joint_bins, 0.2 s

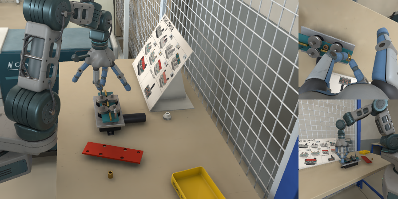R joints 41 -77 16 103 0 61 -10, 493 108 111, 0 0 -100, 71 71 0, 10, tips 0 -14 158, 108 0 150, 0 15 157, -109 0 150. Torso joints 577. Base. Camera 24 -908 773, 48 69 -54, 84 -54 6

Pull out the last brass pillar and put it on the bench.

126 131 123 123 128 138 128 0 128 128 128 125 128 130 128 128 128 129 128 129 128 128 128 128
